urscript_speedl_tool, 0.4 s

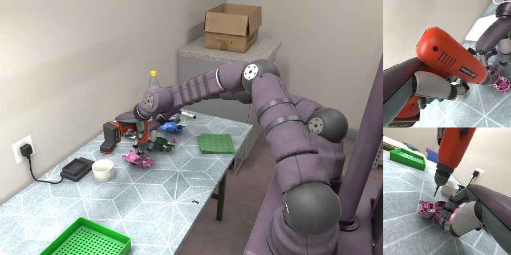R -182 795 1156, -13 91 -39, -77 -34 -54, 0, tips 15 36 139, 23 49 140, 6 50 140, -9 36 58, -23 36 52. L -225 658 1036, -24 97 -8, 73 12 -67, 0, tips 57 -42 128, 17 -18 84, 5 -24 73, -8 -21 68, -19 -20 78. Camera 1505, 1 50 87, 100 -2 0

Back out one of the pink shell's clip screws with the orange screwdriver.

speedl(in_tool([0.000, 0.000, 0.000, 0.00, 0.00, 0.00]), a=5) # right
rq_move(255) # right
set_thumb([0.000, 0.000, 0.000]) # right
set_index([0.000, 0.000, 0.000]) # right
set_middle([0.000, 0.000, 0.000]) # right
set_ring([0.000, 0.000, 0.000]) # right
set_little([0.000, 0.000, 0.000]) # right
speedl(in_tool([0.000, 0.000, 0.000, 0.00, 0.00, 0.00]), a=5) # left
rq_move(255) # left
set_thumb([0.000, 0.000, 0.000]) # left
set_index([0.000, 0.000, 0.000]) # left
set_middle([0.000, 0.000, 0.000]) # left
set_ring([0.000, 0.000, 0.000]) # left
set_little([0.000, 0.000, 0.000]) # left
